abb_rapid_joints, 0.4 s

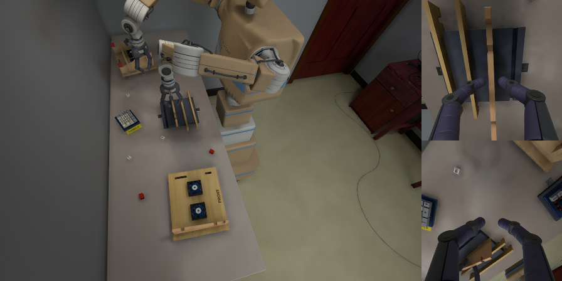R joints 115 3 -124 67 -71 33 -71, 475 -163 162, -1 -4 -100, -72 -69 3, 21, tips 0 -19 146, 0 18 147. L joints 106 -8 -117 84 -63 17 2, 375 37 78, -1 0 -100, 100 -2 -1, 21, tips 0 19 146, 0 -18 147. Torso joints 487. Base. Camera 392 740 841, -17 -50 -85, -97 26 4
T_ROB_R: MoveAbsJ [115.0,2.7,-124.2,67.3,-70.8,33.5,-71.0], vmax, fine, tool0;
T_ROB_R: g_MoveTo 20.9;
T_ROB_R: Set_thumb [0.0,-19.2,146.1];
T_ROB_R: Set_index [0.0,18.3,146.6];
T_ROB_L: MoveAbsJ [106.0,-7.5,-116.5,84.3,-63.0,17.2,1.6], vmax, fine, tool0;
T_ROB_L: g_MoveTo 20.8;
T_ROB_L: Set_thumb [0.0,19.3,146.2];
T_ROB_L: Set_index [0.0,-18.2,146.5];
Set_torso [486.8];
Set_base [0.0,0.0,0.0];

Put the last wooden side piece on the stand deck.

T_ROB_R: g_MoveTo 20.8;
T_ROB_R: Set_thumb [0.0,-19.2,145.7];
T_ROB_R: Set_index [0.0,18.8,146.2];
T_ROB_L: MoveAbsJ [105.7,-7.5,-116.6,84.4,-62.8,16.8,1.7], vmax, fine, tool0;
T_ROB_L: g_MoveTo 11.9;
T_ROB_L: Set_thumb [0.0,14.3,146.2];
T_ROB_L: Set_index [0.0,-13.2,146.5];
Set_base [0.0,-0.2,0.0];
